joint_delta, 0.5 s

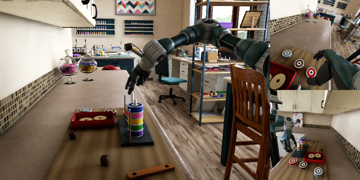R joints 122 45 -125 106 -114 82 -38, 611 -236 142, 38 12 -91, 30 -96 0, 69, tips 15 4 124, 24 88 126, 6 89 126, -10 41 65, -21 40 59. Torso joints 685. Base. Camera 373 746 366, 21 -95 -22, -98 -21 0

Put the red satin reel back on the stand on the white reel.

R406516496495412467541501t500500500i500500500m500500499r500499501l500500499 B500500500
